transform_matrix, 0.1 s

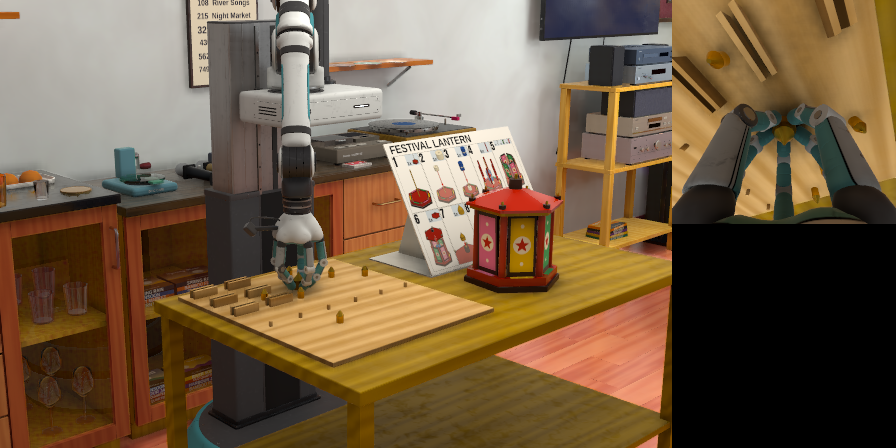R 480 -343 25, 0 0 -100, -9 100 0, 24, tips 0 -19 146, 19 -6 146, 12 16 147, -13 17 146, -19 -6 146. Base. Camera 1928 -1527 605, -73 65 -24, 67 75 0
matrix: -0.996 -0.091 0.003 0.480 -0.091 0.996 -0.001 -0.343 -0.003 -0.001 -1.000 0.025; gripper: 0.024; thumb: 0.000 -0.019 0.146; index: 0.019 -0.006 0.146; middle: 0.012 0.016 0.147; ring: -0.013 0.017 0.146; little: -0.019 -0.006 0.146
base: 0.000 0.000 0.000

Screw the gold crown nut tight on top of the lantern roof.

matrix: -0.996 -0.091 0.004 0.480 -0.091 0.996 -0.001 -0.343 -0.003 -0.001 -1.000 0.031; gripper: 0.009; thumb: 0.000 -0.012 0.143; index: 0.009 -0.003 0.141; middle: 0.005 0.007 0.141; ring: -0.006 0.009 0.142; little: -0.009 -0.003 0.142
